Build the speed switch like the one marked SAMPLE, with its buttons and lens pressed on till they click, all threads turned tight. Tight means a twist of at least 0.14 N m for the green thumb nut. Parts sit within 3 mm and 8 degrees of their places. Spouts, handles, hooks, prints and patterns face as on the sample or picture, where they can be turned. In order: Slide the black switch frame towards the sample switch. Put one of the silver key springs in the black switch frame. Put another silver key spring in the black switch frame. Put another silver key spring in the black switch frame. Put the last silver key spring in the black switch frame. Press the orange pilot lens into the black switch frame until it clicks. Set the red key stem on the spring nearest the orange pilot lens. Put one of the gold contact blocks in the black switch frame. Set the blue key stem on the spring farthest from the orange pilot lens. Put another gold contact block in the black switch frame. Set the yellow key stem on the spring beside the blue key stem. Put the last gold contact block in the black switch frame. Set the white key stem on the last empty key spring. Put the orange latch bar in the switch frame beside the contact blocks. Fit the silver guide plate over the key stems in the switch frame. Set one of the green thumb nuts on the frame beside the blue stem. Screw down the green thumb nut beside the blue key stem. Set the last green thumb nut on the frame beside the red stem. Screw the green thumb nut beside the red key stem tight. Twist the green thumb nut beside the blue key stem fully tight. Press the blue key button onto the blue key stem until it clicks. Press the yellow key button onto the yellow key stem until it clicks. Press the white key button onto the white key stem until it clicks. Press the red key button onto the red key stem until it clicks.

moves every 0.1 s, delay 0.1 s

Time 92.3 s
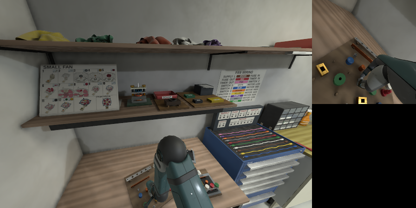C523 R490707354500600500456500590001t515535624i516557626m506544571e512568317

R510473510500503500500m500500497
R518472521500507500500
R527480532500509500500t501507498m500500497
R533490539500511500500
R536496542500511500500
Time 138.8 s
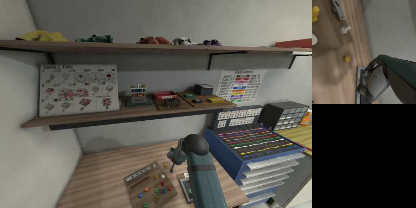C523 R538699413538589526445500583001t518534606i519557608m507544565e538576330

R500500500494512510500
R500500500495513510500i500497499m500501500
R501500500496513510500t500502499i500498499m500501501
R501500500496514510500m500500502
R500500499497514511500m500500503
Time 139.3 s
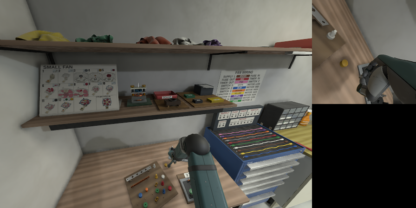C523 R537699412524597509465500594002t518534606i518556608m507544565e539576330

R500500499498515511500
R501500500498515511500
R501500500498515511500
R501500500499516511500
R500500499500516511500
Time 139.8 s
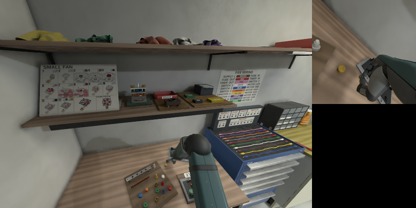C523 R537700411505600500493500600002t518534607i518556608m507544567e540576330

R500500499501515511500
R501500499502515511500
R501500499502515511500
R501500499503515511500
R500500499503514511500
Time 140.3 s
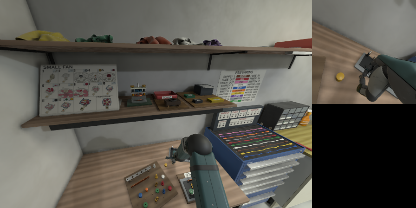C523 R536700411484599504522500598002t518534607i518556608m507544567e541576330

R500501499504513511500
R501500499504513510500
R501501499505512510500
R500500499505511510500
R500501499506510510500
